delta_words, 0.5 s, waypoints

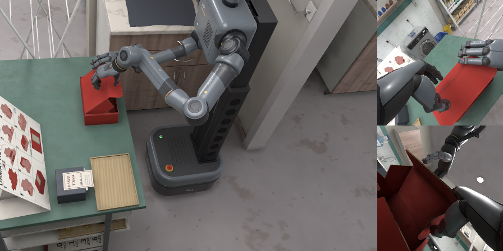R -134 1439 1315, -78 46 -43, -21 -83 -51, 54, tips 16 11 124, 27 81 124, 6 82 125, -16 82 121. L -83 1377 1194, 10 99 0, 99 -10 -1, 54, tips 17 -11 123, 27 -82 124, 6 -82 125, -16 -83 121. Base. Camera 1580, 16 79 59, 98 -20 0

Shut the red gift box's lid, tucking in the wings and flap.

R down 1 tipaway 0 close 1t501501500i500500500m500501500r500501500 L right 2 down 21 away 20 ccw 2 tipright 1 close 1t500499500i500500500m500500500r500500500 B500500500
